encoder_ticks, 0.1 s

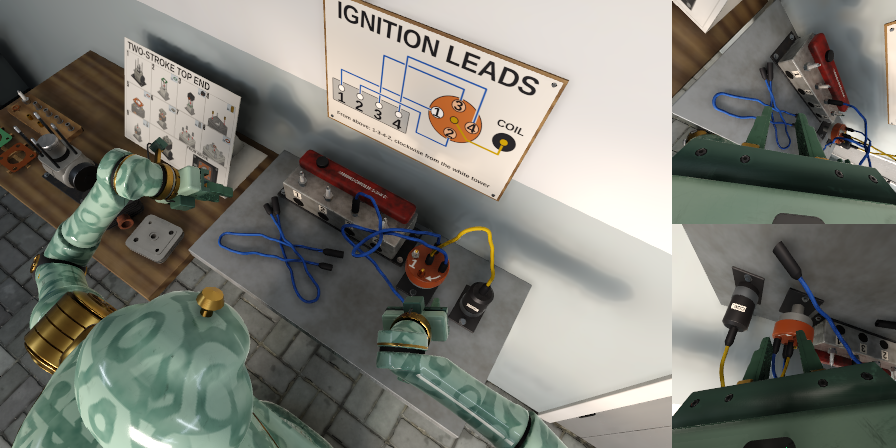R joints 81 46 -84 136 65 -109 89, 492 -146 139, 71 5 -70, -41 84 -35, 34. L joints 15 54 20 137 -146 114 32, 437 334 207, 58 -28 -77, 39 -74 56, 34. Torso joints 270. Base. Camera 160 -168 948, 41 29 -86, 56 -83 -1
2968,2566,1097,3595,2785,810,3055,34,2223,2664,2280,3604,391,3344,2407,34,270,0,0,2048

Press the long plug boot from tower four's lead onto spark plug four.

3039,2521,1075,3574,3009,691,3034,34,2223,2664,2281,3604,392,3344,2407,34,270,0,0,2048
